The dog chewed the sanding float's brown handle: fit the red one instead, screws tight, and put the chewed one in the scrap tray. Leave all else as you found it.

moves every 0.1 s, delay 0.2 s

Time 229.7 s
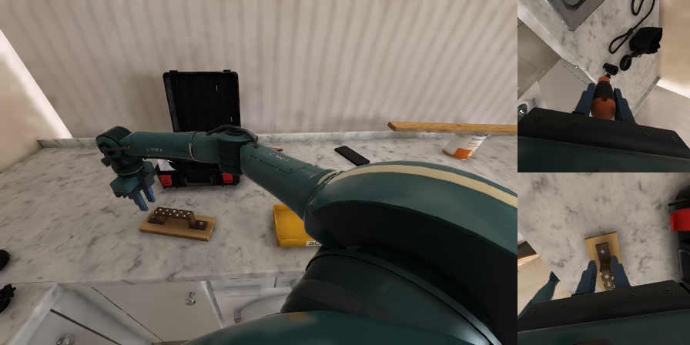C538 R414608346500600500515500599027e488551332 L381571240452577543450436559032e394538143 E452538

R499520499
R499539498
R499539497500501500500
R499525499
R500512500
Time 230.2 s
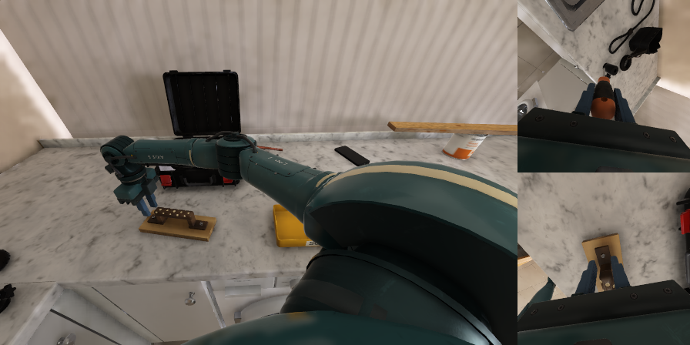C538 R414616346500600500515500599027e488555331 L381571240452577543450436558032e393538143 E452538

R501504500
hold
R500501500500500500474
hold
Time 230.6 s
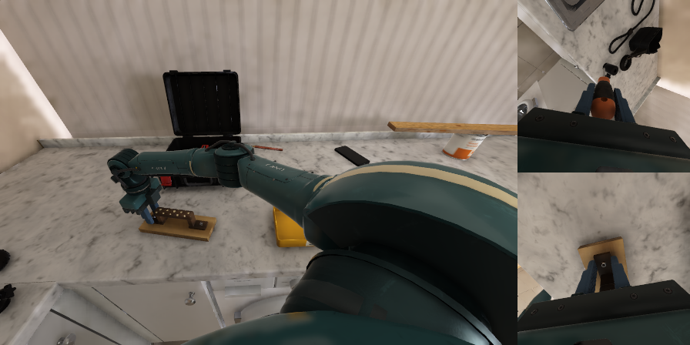C538 R414623345500600500516500599027e487558330 L381571240452577543450436558032e393538143 E452538

R500501499
hold
hold
hold
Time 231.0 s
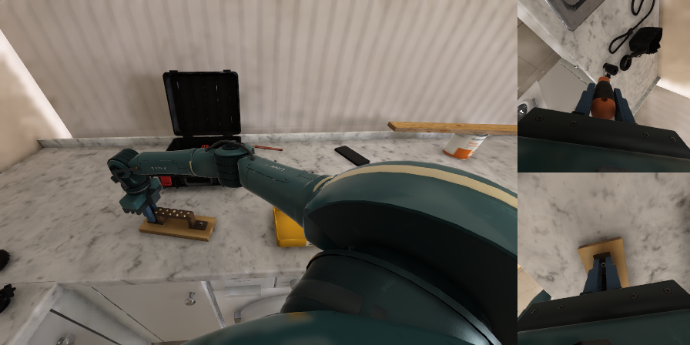C538 R414623345500600500516500599009e487558330 L381571240452577543450436558032e393538143 E452538

R500500500
R500492500
R500484500
R500486500
hold
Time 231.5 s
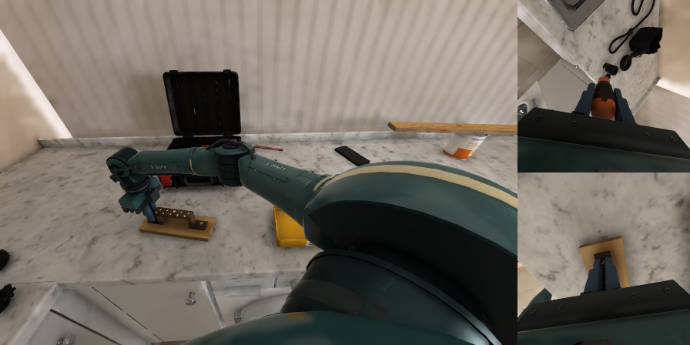C538 R414621345500600500516500599008e487558330 L381571240452577543450436559032e394538143 E452538

hold
R500500500
R501496500
R503477501
R508460503500499500500
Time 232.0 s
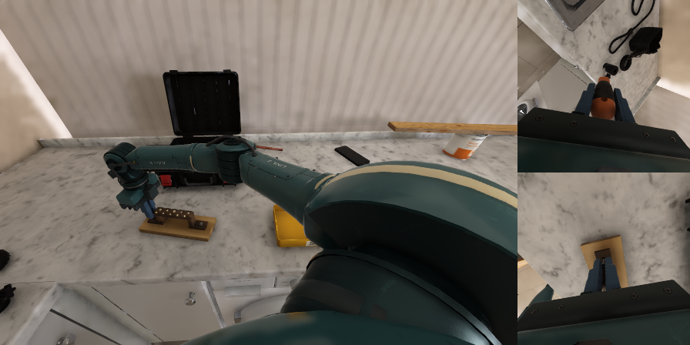C538 R414618345500600500516500599008e488556331 L381571240452577543450436559032e394538143 E452538

R524463507
R541480511500499499500
R551493514499498499500
R553499514499498500500
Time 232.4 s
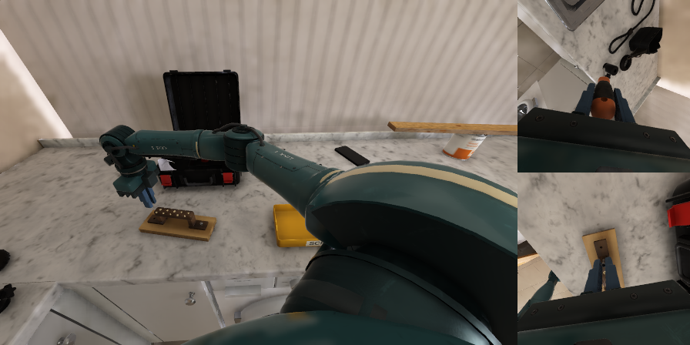C538 R419606347500600500515500599008e494551336 L381571240452577543450436558032e394538143 E452538

R554501513499498500500
R554500514500498499500
R554500514500498499500
R553501514500498499500
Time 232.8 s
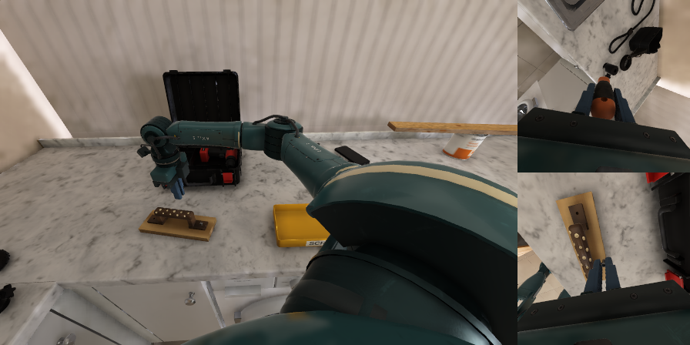C538 R441604353499600500512500599008e516551346 L381571240452577543450436559032e394538143 E452538

R553501514499498499500
R553500515499498500500
R553500514500498500500
R553500514500498500500
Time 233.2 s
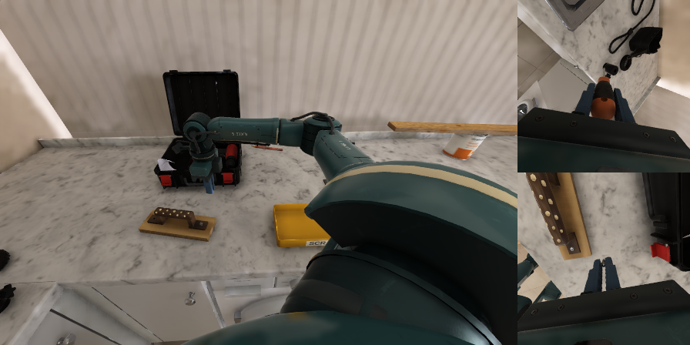C538 R464604359500600500509500600008e538550348 L381571240452577543450436558032e394538143 E452538

R552500514500498499500
R552501515500498499500
R553500515500498499500
R552500514500498500500
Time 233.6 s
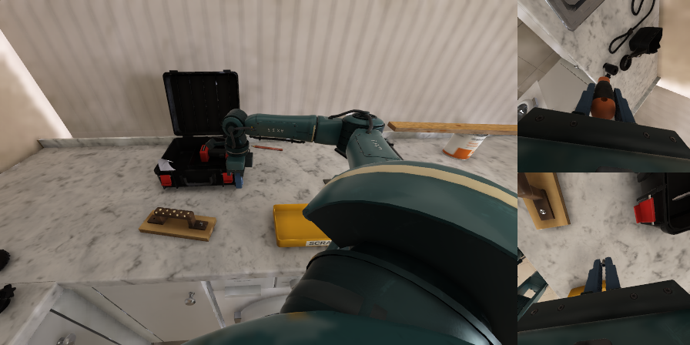C538 R486604365500600500506500600008e559547344 L381571240452577543450436558032e393538143 E452538

R552500514500498500500
R553500515500498500500
R553500515500498499500
R553500515
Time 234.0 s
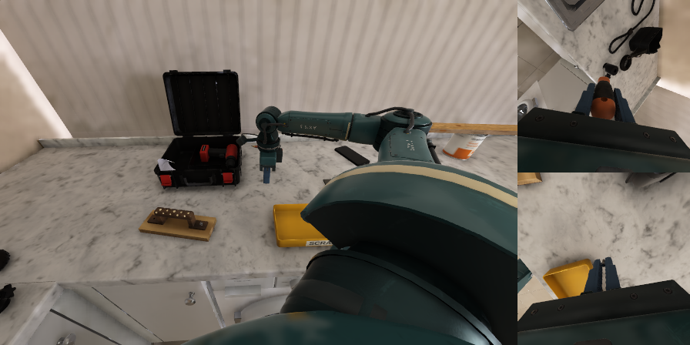C538 R512604373500600500502500600008e579542334 L381571240452577543450436558032e394538143 E452538

R552500515500498500500
R553500515501498500500
R552500515501498499500
R552500515500498499500e514496485
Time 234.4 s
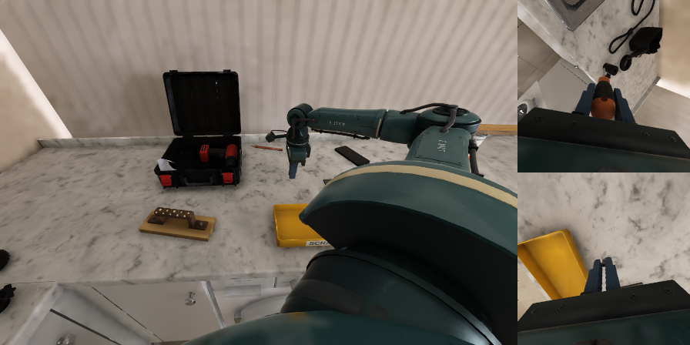C538 R532604378500600499500501600008e587538328 L381571240452577543450436558032e394538143 E452538

R553500515
R552500515500498500500
R553500515
R550502514500498499500
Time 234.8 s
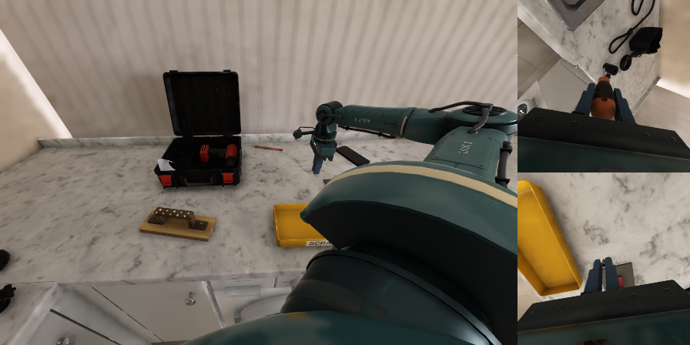C538 R555604385500600500497500600008e594536321 L381571240452577543450436559032e394538143 E452538

R542511512
R529519508501499500500
R515515504
hold
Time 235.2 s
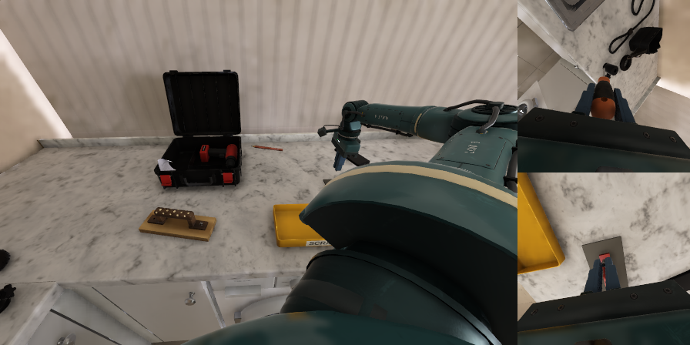C538 R576606390500600499495501600008e595535320 L381571240452577543450436558032e393538143 E452538

R500500500
hold
hold
hold
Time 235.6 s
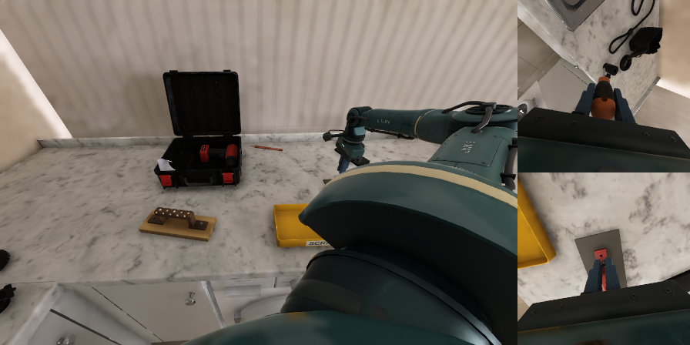C538 R580610391500600500494500600008e594535320 L381571240452577543450436558032e394538143 E452538

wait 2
R507513495500498500500
R513526492500497500500
R511531494
R504529497
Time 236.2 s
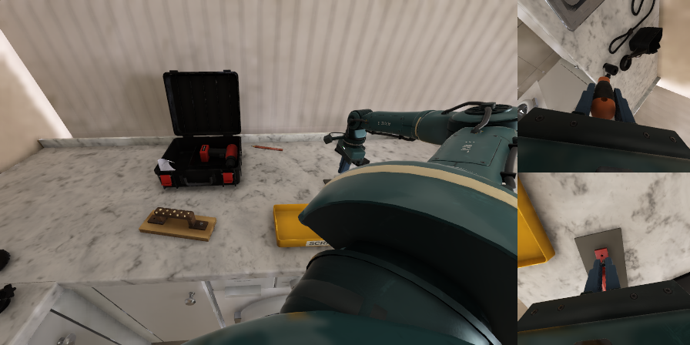C538 R582613390500600500492500600008e595535320 L381571240452577543450436559032e394538143 E452538

R500522499
R500515500500500500500
R500509500
hold
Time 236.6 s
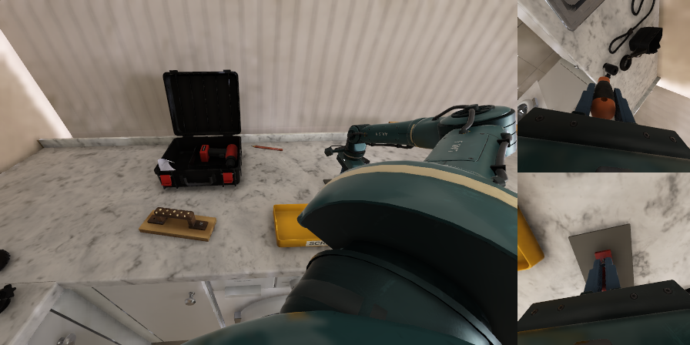C538 R584623389500600501492499600008e594536322 L381571240452577543450436558032e394538143 E452538

hold
R500492500
R500478500e507499492
R500478500
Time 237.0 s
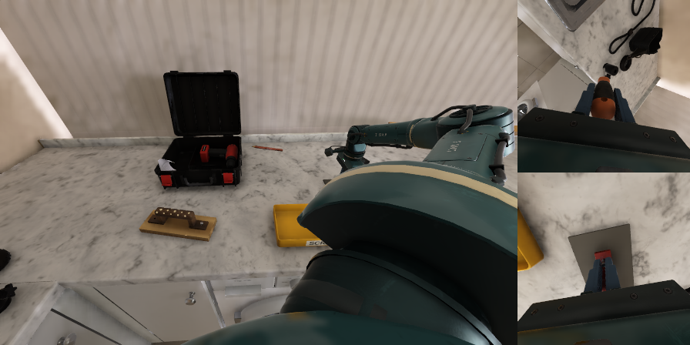C538 R584623390500600501492499600008e593536322 L381571240452577543450436558032e394538143 E452538

R500489499
hold
hold
hold
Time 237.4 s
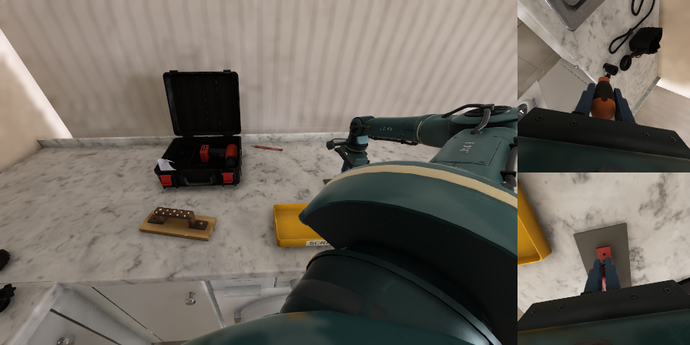C538 R584616389500600500491500600008e595535319 L381571240452577543450436558032e394538143 E452538

hold
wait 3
R500512500
R500523501
R500522501
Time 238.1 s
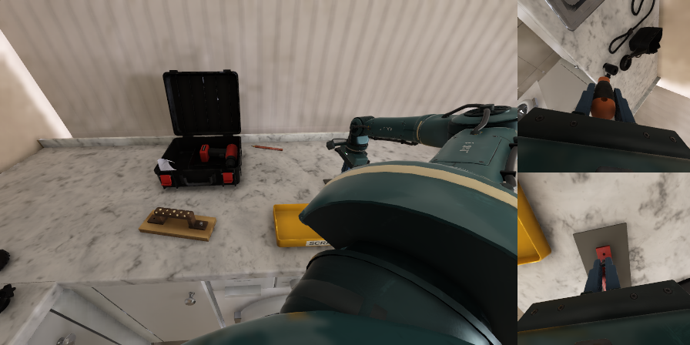C538 R584617389500600500491500600008e595535319 L381571240452577543450436559032e393538143 E452538

R500514500
R500507499
R500502500
hold
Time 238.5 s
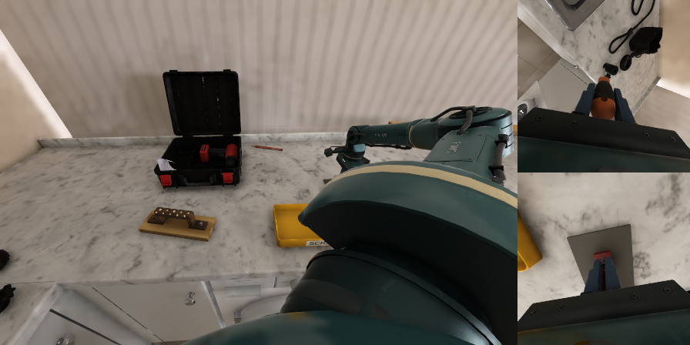C538 R584625389500600500491500600008e593537322 L381571240452577543450436559032e394538143 E452538

hold
R500501500500500500518
hold
hold
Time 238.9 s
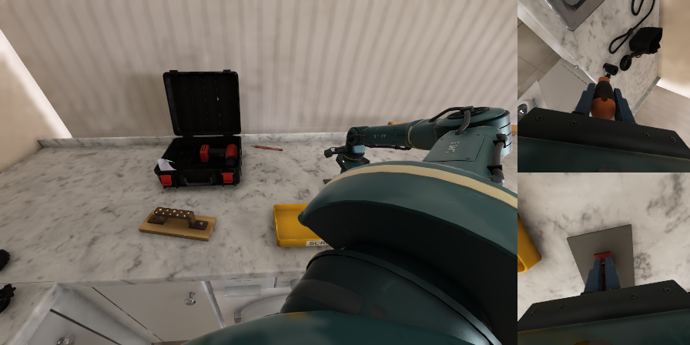C538 R584625389500600500491500600008e593537322 L381571240452577543450436558032e394538143 E452538

hold
hold
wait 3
R500477501
R500454501
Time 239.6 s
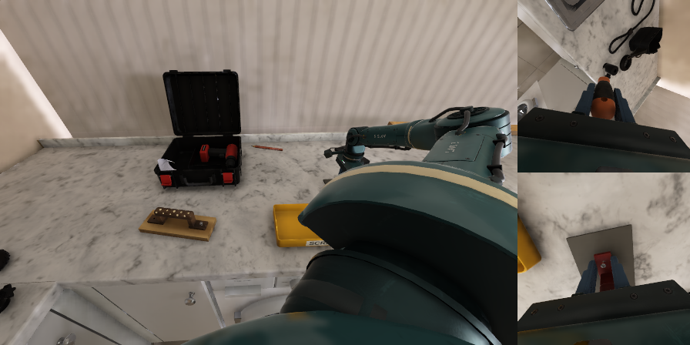C538 R583625389500600500491500600026e593537322 L381571240452577543450436559032e394538143 E452538

R501443500
R500448500e508496489
R500467500
R500489500
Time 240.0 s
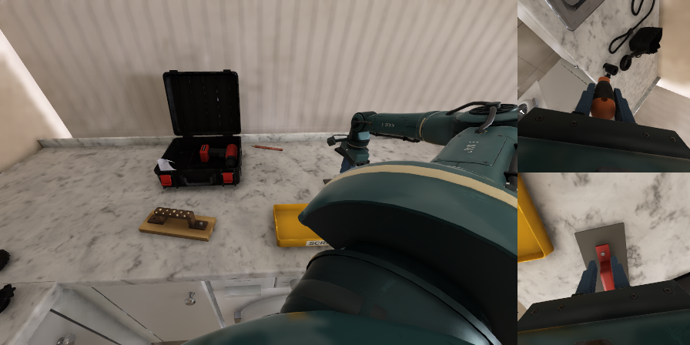C538 R583610389500600500492500600026e596534318 L381571240452577543450436558032e393538143 E452538

hold
R500500500
E502500
E518502
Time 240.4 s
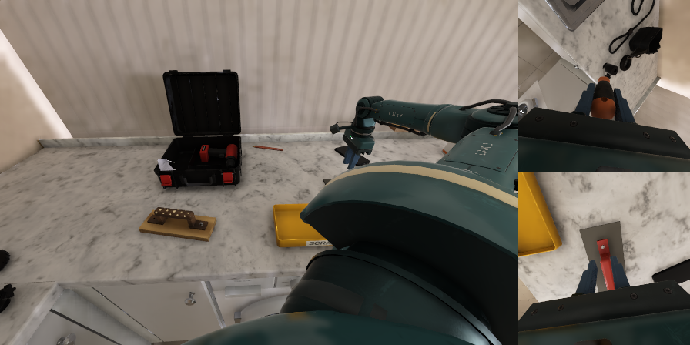C538 R584602389500600500492500600026e597534316 L381571240452577543450436559032e394538143 E452538

E545504
E569506
E576506
E559505
